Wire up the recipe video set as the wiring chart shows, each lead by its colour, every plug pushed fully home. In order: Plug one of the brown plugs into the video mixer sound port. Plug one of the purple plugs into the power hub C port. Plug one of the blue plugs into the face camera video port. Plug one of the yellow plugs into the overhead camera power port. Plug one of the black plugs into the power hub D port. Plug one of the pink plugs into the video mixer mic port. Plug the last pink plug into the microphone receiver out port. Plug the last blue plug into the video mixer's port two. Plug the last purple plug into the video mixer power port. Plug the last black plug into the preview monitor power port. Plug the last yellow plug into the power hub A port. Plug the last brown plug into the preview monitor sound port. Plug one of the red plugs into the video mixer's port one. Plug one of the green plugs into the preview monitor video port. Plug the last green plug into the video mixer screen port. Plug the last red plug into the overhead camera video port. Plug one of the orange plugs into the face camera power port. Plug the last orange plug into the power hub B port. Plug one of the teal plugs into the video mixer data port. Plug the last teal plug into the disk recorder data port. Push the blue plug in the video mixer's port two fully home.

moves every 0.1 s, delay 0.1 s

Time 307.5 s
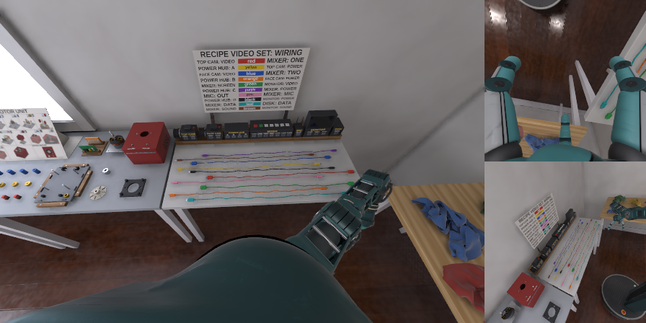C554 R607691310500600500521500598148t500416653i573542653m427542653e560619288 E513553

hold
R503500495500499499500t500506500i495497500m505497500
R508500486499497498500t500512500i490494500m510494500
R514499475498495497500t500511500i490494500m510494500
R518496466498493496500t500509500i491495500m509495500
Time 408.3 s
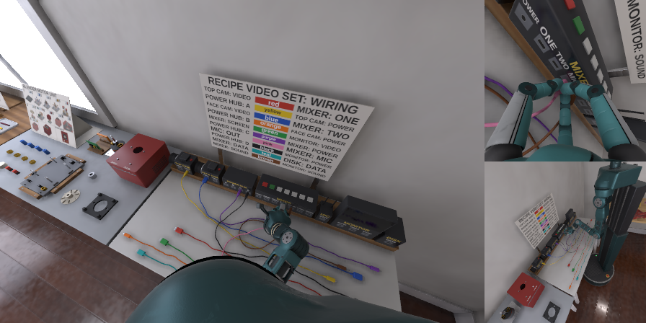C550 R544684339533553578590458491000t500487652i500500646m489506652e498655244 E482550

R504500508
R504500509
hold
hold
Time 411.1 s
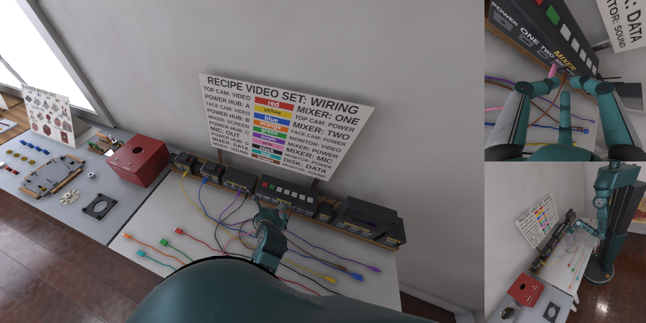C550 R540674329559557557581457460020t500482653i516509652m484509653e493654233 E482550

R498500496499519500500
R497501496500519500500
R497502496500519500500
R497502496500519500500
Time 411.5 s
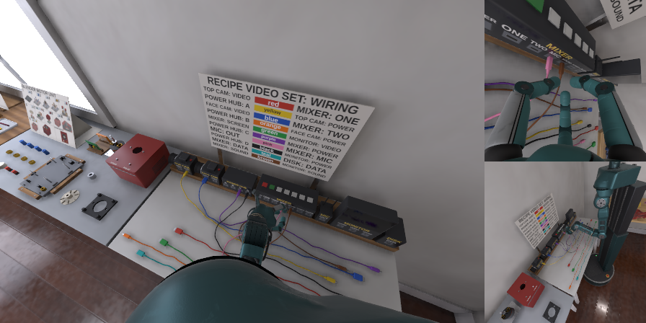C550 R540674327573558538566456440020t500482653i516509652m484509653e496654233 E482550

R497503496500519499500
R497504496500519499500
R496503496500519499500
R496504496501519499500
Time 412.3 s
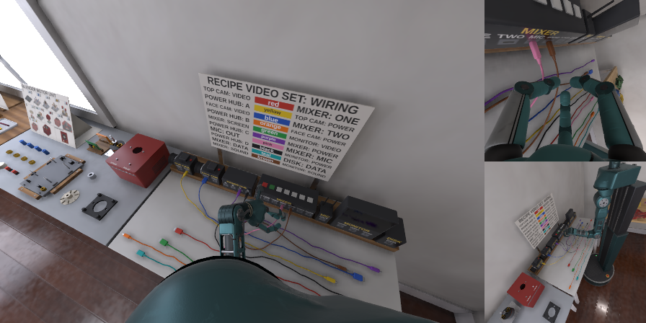C550 R537677322584554493521456413020t500482653i516509652m484509653e498655246 E482550

R495504496501517498500
R495504497501515498500
R496503497501512498500
R498502498501508499500
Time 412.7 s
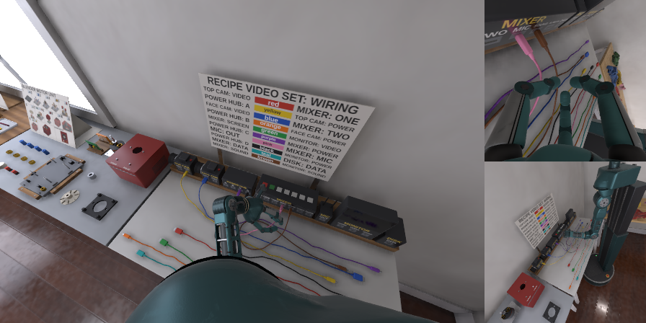C550 R535679320582552474498457410020t500482653i516509652m484509653e497655254 E482550

R499501499500504500500
R500500500500502500500
hold
hold
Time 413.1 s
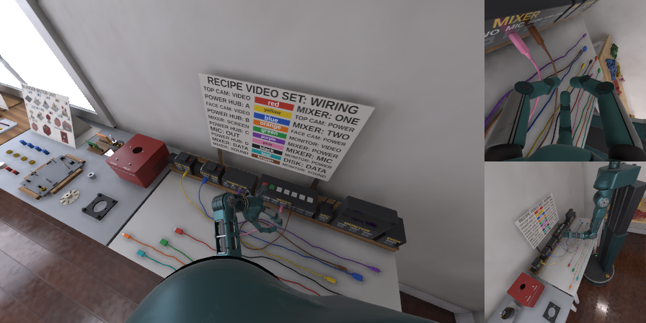C550 R534679319580551469492457410020t500482653i516509652m484509653e497654257 E482550

hold
B493500500
B481500500
B467500500
R501499495 B455500500
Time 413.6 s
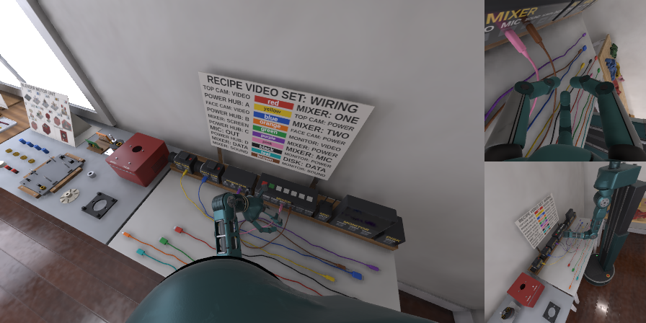C550 R535679318580551469492457410020t500482653i516509652m484509653e497654255 E482550

B446500500
B440500500
B438500500
B438500500
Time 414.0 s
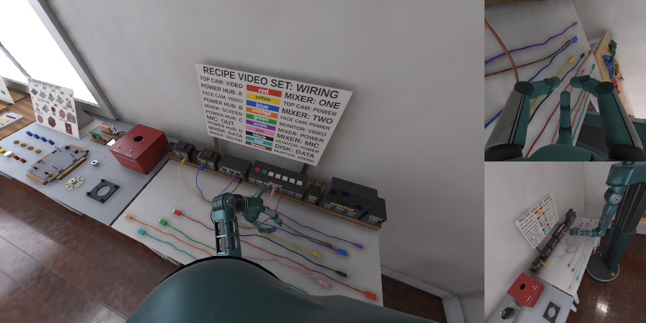C550 R534679319580551469492457410020t500482653i516509652m484509653e497654257 E482550

B441500501
B448500501
B457500500
B469500500
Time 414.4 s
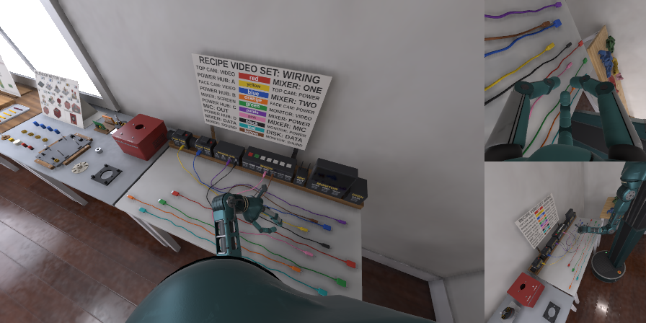C550 R534679320580551469492458410020t500482653i516509652m484509653e496654258 E482550

B483500500
hold
hold
hold
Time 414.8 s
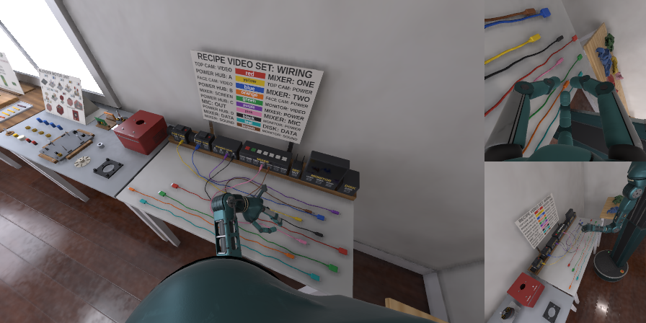C550 R534679320580552469493458410020t500482653i516509652m484509653e496654258 E482550

hold
hold
R505508498
R510519499
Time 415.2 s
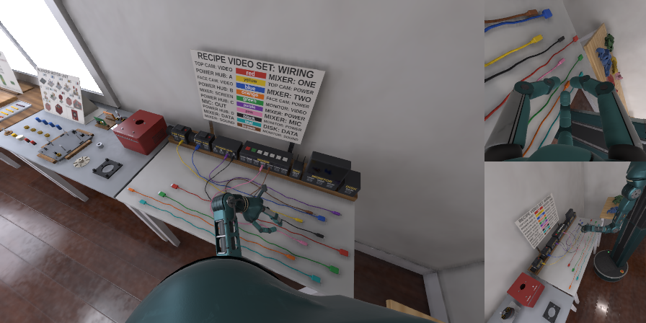C550 R534679319580551469492457410020t500482653i516509652m484509653e497654257 E482550

R514526499
R515528498500500501500
R512522497
R507513497
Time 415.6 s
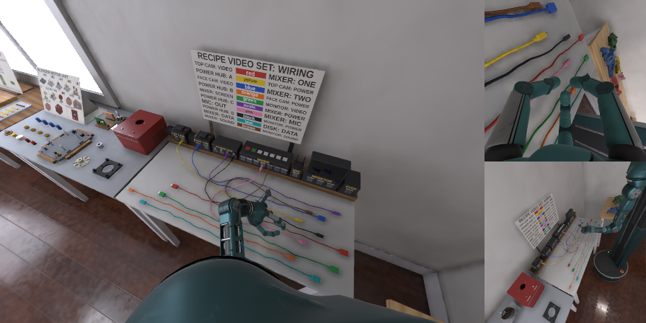C550 R540689318580551468492457410020t500482653i516509652m484509653e498654254 E482550

R503506499
R501502500500500500500
hold
hold
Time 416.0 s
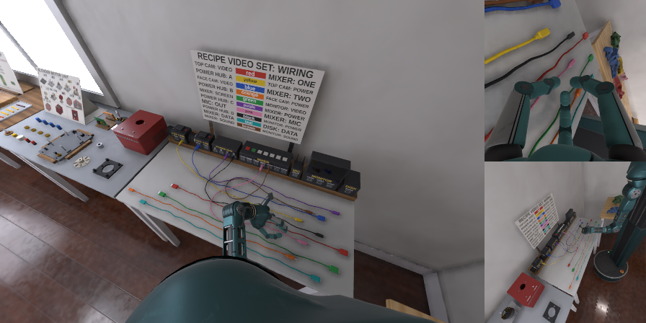C550 R542693318580552469492457410020t500482653i516509652m484509653e498655254 E482550

R501500500
hold
R500500500
hold
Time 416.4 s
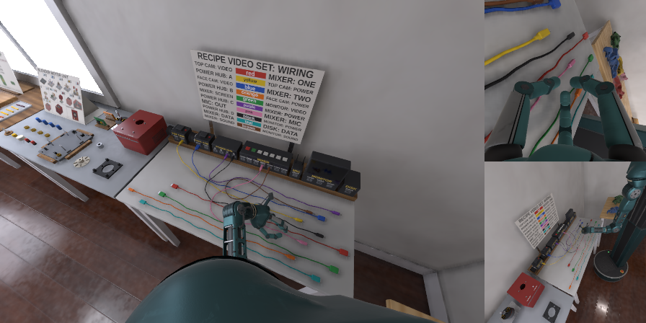C550 R542693318580552469492457410020t500482653i516509652m484509653e498655254 E482550

R502500500
R512502495500501500500
R524503490500503500500
R530504488500503500500
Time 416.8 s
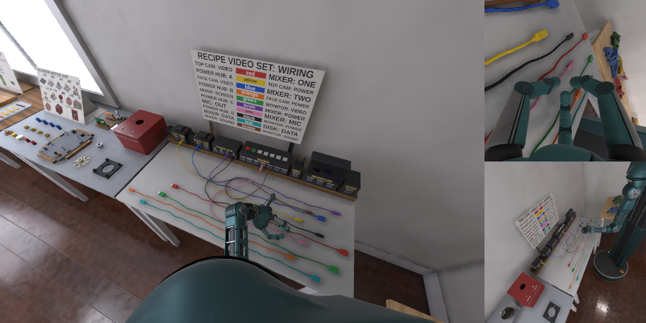C550 R545693317579552467491457410020t500482653i516509652m484509653e499655254 E482550

R531504488500503500500
R530504488500503500500
R528504489500503500500
R521507491
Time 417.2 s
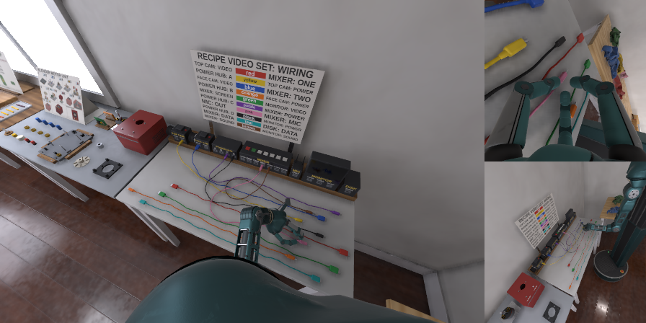C550 R558695312577552463487457411020t500482653i516509652m484509653e500655252 E482550

R513509494500500499500
R506509497
R501507499
R500504501
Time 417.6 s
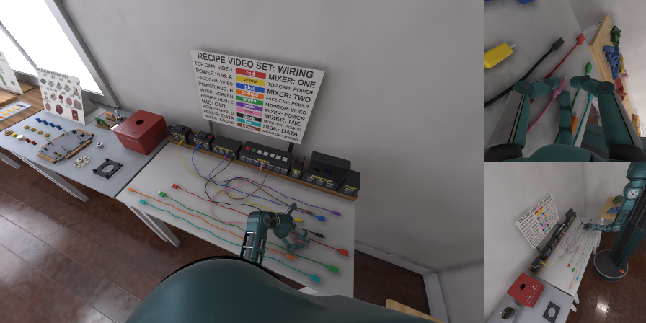C550 R564699309577551463486457411020t500482653i516509652m484509653e500655251 E482550

R499503501
R499503500
hold
Rt500502500i498499500m502499500
Rt500504500i496498500m504498500
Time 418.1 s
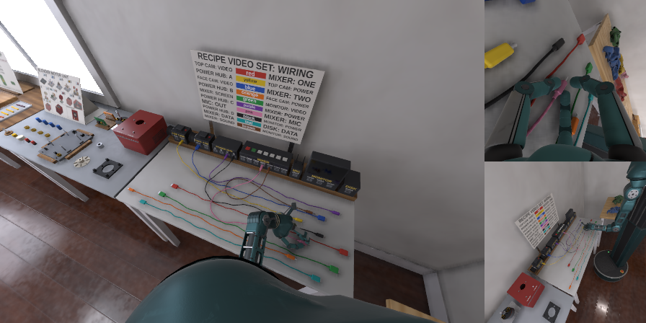C550 R564699310578551463486457411018t500483652i516509652m485508652e500655252 E482550

hold
Rt500499500i496498500m499500500
Rt500498500i496498500
Rt500506497i493496496m508496496
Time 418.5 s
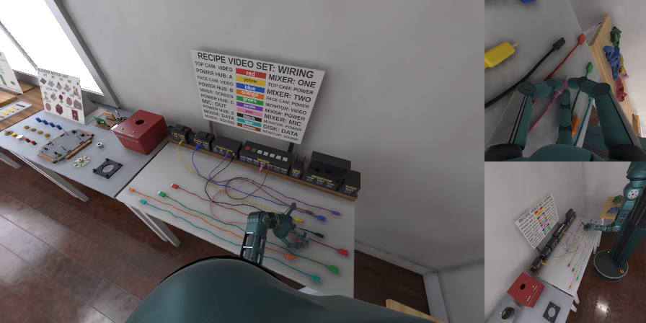C550 R564699310578551463486457411012t500485652i511507652m488507652e501655251 E482550

Rt500512495i487492491m515491492
Rt500517492i482490487m521488487
Ri487493491
Ri492495495
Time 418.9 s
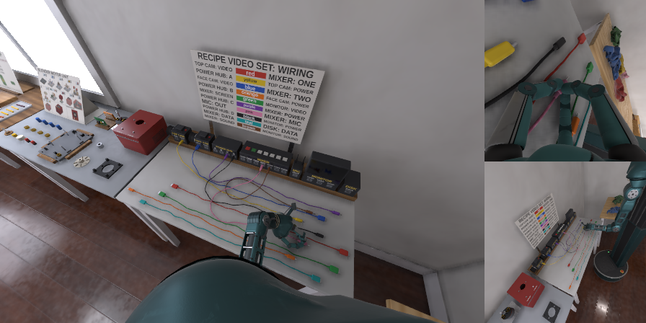C550 R564699310577551463486457411001t500487652i501501646m489506651e500655251 E482550

R500500500
R500497500
R500492500t500513493i495497496m517490489
R500487500t500511495i498499499m514492492
R499485501i498499498
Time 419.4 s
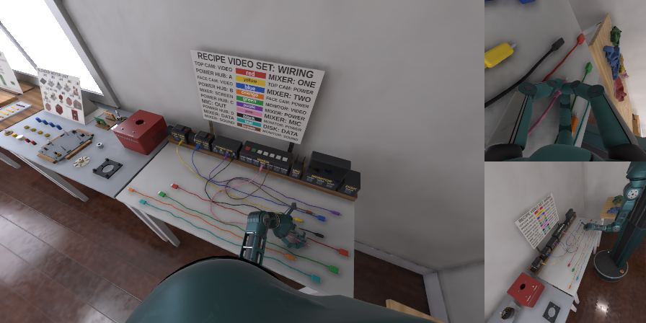C550 R563698309577551463486457411001t500487652i501500646m489506652e500655251 E482550

R499490500
Rt500511494m514491492
R500499500
hold
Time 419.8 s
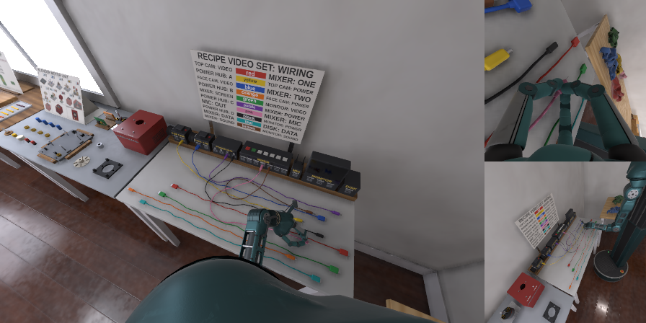C550 R563694310577552463486457411001t500487652i501501646m489506652e500655251 E482550

R500499501
R500495503500497500500
R500491507500492500500
R500486510500488500500
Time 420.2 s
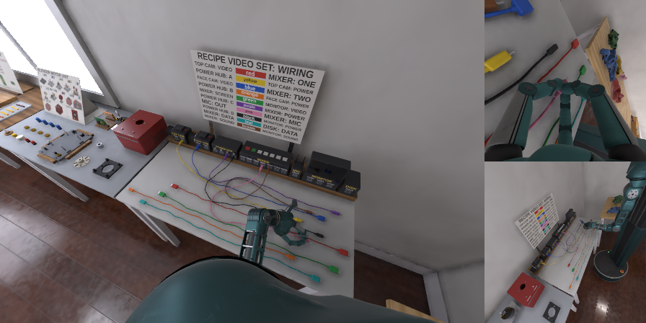C550 R563692311578552466489457410001t500487652i501501646m489506652e500655251 E482550

R500483513499485501500
R500482517499483501500
R500483520499482500500m514491491
R500486523500481500500m514491491
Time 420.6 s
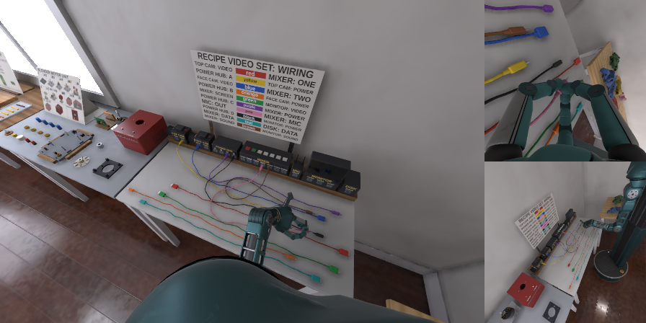C550 R563685318584552484510456411001t500487652i501501646m489506652e500655248 E482550

R500489524500481500500m514491491
R500490525500481500500m513490491
R500491527500481500500m513490491
R500493527499481501500m513490491
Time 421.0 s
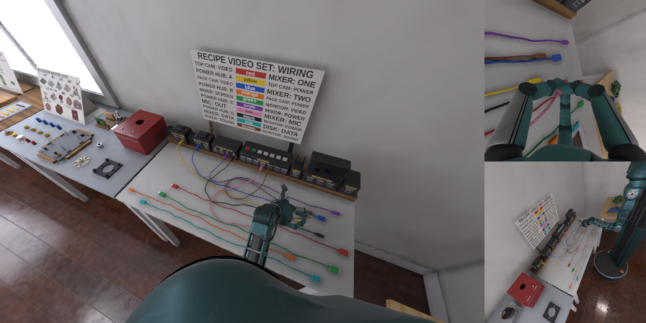C550 R563680329585552508535456417001t500487652i501501646m489506652e500655248 E482550

R500494528500481501500m513490492
R500496528500481500500t500512494i497498498m514490491
R500497527500481500500t500511495i498498499m513490492
R499497527500480500500t500511494m513490491
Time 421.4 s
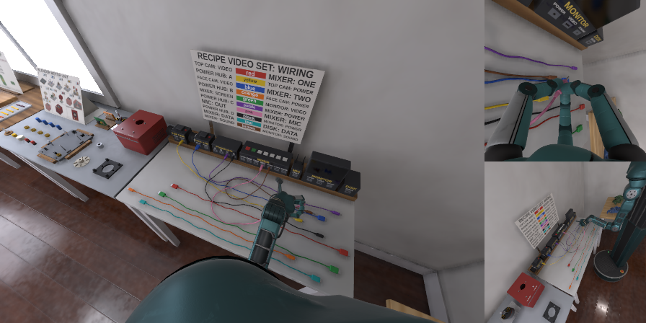C550 R563678342579553531556455431001t500487652i501501646m489506652e502655251 E482550

R500498527501480500500i498498498m513490492
R500500526501481500500m513490492
R500502525500481500500m513490492
R500503525500481500500m513490491
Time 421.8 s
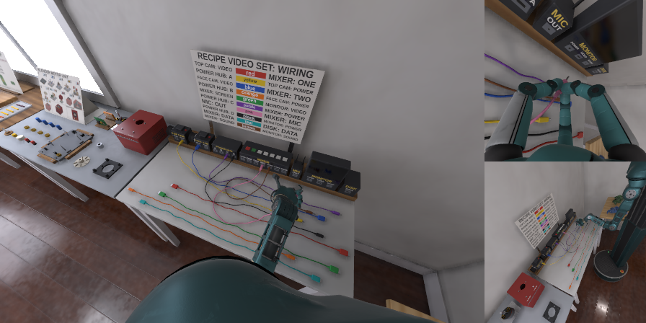C550 R562678354567552552574456449001t500487652i501501646m489506652e505654257 E482550

R501504524501481501500t500512494i497498498m514489491
R501507523501481501500t500511495m513490492
R501509521500481501500m513490492
R501509518500483500500m513490492
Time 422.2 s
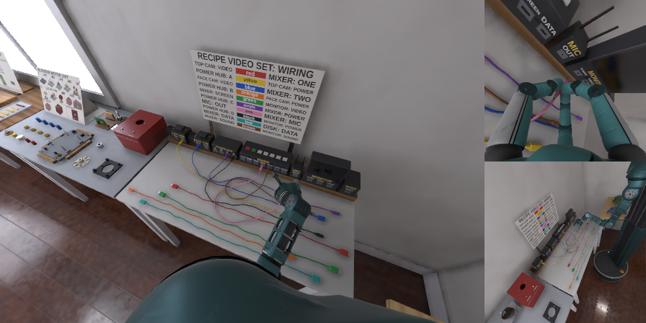C550 R562680364550552569586457471001t500487652i501501646m489506652e511652264 E482550

R501508514500486500500m513490492
R500507510500489501500t500511494m513490492
R500504506500493501500m513490492
R500502504500496500500m513490492
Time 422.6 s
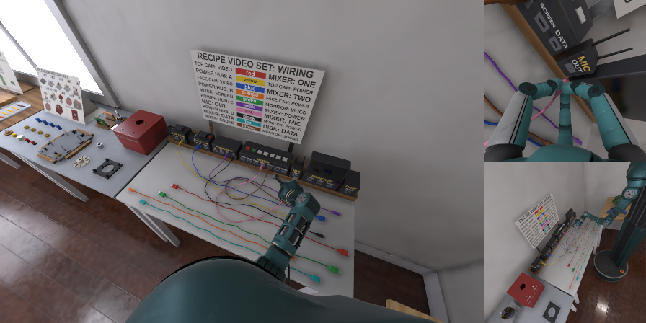C550 R562684370535552578590457488001t500487652i501501646m489506652e517649270 E482550

R500501502500498500500m513490492
Rm513490492
Rm513490492
Rm513490492
R500501500m513490492
Rm513490492
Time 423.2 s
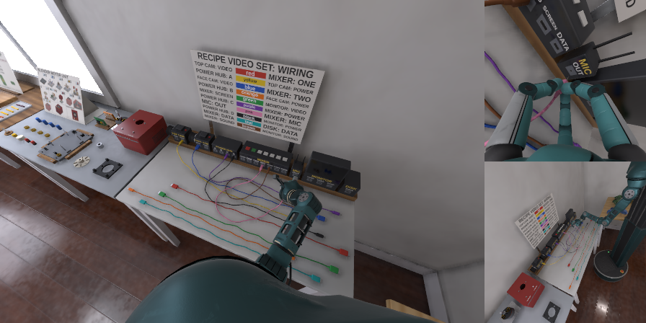C550 R562684371533552579590458491001t500487652i501501646m489506652e519648271 E482550

R500500500500499500500m513490492
Rm513490492
Rm513490492
Rm513490492
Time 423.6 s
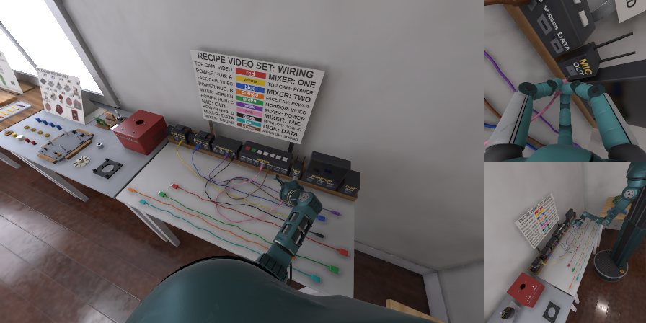C550 R562684371532552579590458491001t500487652i501501646m489506652e519648271 E482550

R500500502m513490492
R501500505499501500500m512490492
R501500506m512490492
R501500506499501501500m512490492
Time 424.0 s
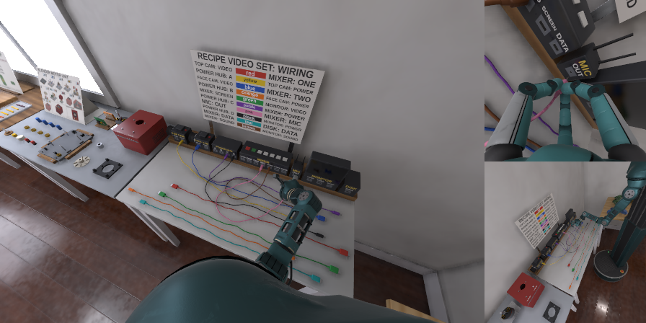C550 R562684373533553578590457491001t500487652i501501646m489506652e520648272 E482550

R502500505499501501500m512490492
R502500505m512490492
R501501505499500500500m512490492
R501500505m512490492
